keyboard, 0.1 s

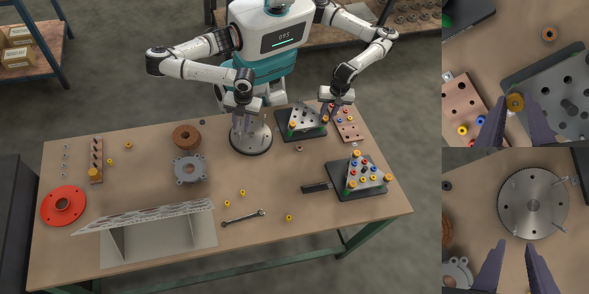R 78 995 732, 0 100 1, 95 0 -30, 33. L 443 1053 822, 0 100 0, -99 0 14, 29. Base. Camera 1157, 0 84 54, 100 0 0

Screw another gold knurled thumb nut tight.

L> x29
